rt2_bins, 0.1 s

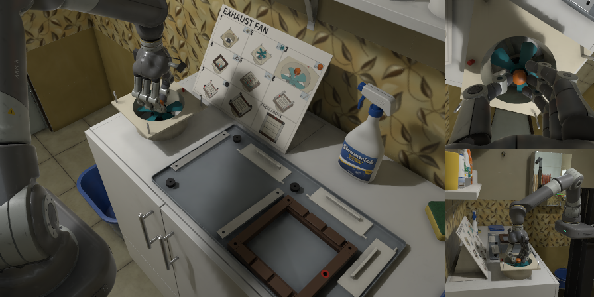R 592 291 88, -7 -1 -100, -97 -21 7, 26, tips 0 -26 176, 30 19 177, 0 24 179, -30 17 177. Camera 26 -464 809, 53 47 -71, 65 -76 -2

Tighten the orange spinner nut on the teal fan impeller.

0 128 128 128 128 128 128 203 128 127 128 128 130 128 128 129 128 128 130 128
